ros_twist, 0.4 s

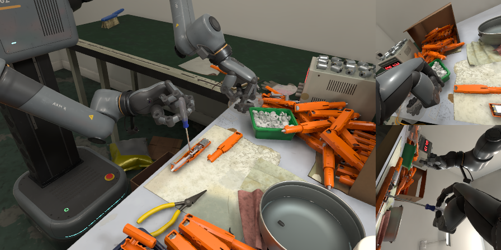R 679 5 882, 97 -24 -3, 22 86 46, 1, tips 17 33 107, 25 56 108, 6 45 63, -14 43 57. L 726 199 830, 13 -15 -98, -90 -43 -6, 0, tips 24 -44 81, 24 -48 124, 6 -44 75, -13 -40 67. Camera 956 -388 1192, -46 67 -57, 82 58 2

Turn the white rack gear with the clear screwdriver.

right_twist: {linear: {x: -0.003, y: -0.003, z: 0.001}, angular: {x: 0.00, y: 0.00, z: 0.00}}
right_gripper: {position: 0.000}
right_thumb: {thumb_x: 0.000, thumb_y: 0.000, thumb_z: 0.000}
right_index: {index_x: 0.000, index_y: 0.000, index_z: 0.000}
right_middle: {middle_x: 0.000, middle_y: 0.000, middle_z: 0.000}
right_ring: {ring_x: 0.000, ring_y: 0.000, ring_z: 0.000}
left_twist: {linear: {x: 0.000, y: 0.000, z: 0.000}, angular: {x: 0.00, y: 0.00, z: 0.00}}
left_gripper: {position: 0.000}
left_thumb: {thumb_x: 0.000, thumb_y: 0.000, thumb_z: 0.000}
left_index: {index_x: 0.000, index_y: 0.000, index_z: 0.000}
left_middle: {middle_x: 0.000, middle_y: 0.000, middle_z: 0.000}
left_ring: {ring_x: 0.000, ring_y: 0.000, ring_z: 0.000}
